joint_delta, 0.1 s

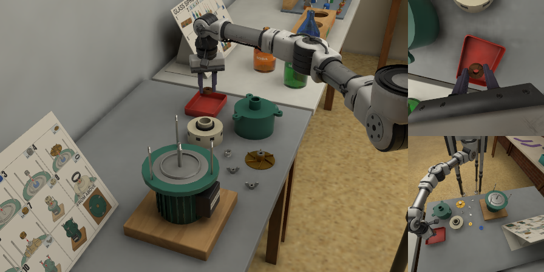R joints 53 90 -90 43 -90 91 -132, 828 -369 86, -1 0 -100, 86 51 -1, 33. Torso joints 591. Base. Camera 296 899 845, 33 -75 -57, -92 -39 -1

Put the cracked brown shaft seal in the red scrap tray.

R501488495501495486501467
